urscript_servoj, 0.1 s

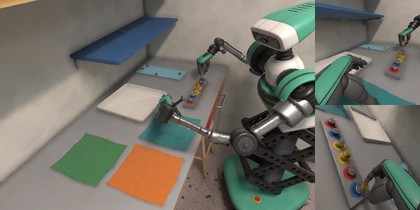R joints -14 43 53 131 75 -88 -13, 379 -415 80, 2 1 -100, 96 29 2, 6, tips 16 32 124, 16 61 125, 7 45 62, -10 43 56, -22 42 51. L joints 65 17 -23 68 96 -88 -27, 581 34 115, -40 -54 -74, -45 82 -35, 96, tips 15 12 123, 21 -106 124, 4 -106 125, -12 -107 122, -28 -104 102. Torso joints 151. Base. Camera 606 964 760, 5 -83 -56, -100 -3 -5
servoj([-0.2422, 0.7530, 0.9281, 2.2884, 1.3019, -1.5354, -0.2285]) # right
rq_move(240) # right
set_thumb([0.016, 0.032, 0.124]) # right
set_index([0.016, 0.061, 0.125]) # right
set_middle([0.007, 0.045, 0.062]) # right
set_ring([-0.010, 0.043, 0.056]) # right
set_little([-0.022, 0.042, 0.051]) # right
servoj([1.1326, 0.2966, -0.4089, 1.1909, 1.6689, -1.5282, -0.4769]) # left
rq_move(0) # left
set_thumb([0.015, 0.012, 0.123]) # left
set_index([0.021, -0.106, 0.124]) # left
set_middle([0.004, -0.106, 0.125]) # left
set_ring([-0.012, -0.107, 0.122]) # left
set_little([-0.028, -0.104, 0.102]) # left
set_torso([0.151])
set_base([0.000, 0.000, 0.0000])

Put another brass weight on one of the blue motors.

servoj([-0.2452, 0.7475, 0.9292, 2.2896, 1.3007, -1.5349, -0.2315]) # right
rq_move(255) # right
set_thumb([0.017, 0.046, 0.120]) # right
set_index([0.018, 0.048, 0.121]) # right
set_ring([-0.010, 0.043, 0.055]) # right
set_little([-0.021, 0.041, 0.051]) # right
set_base([0.000, 0.000, 0.0001])
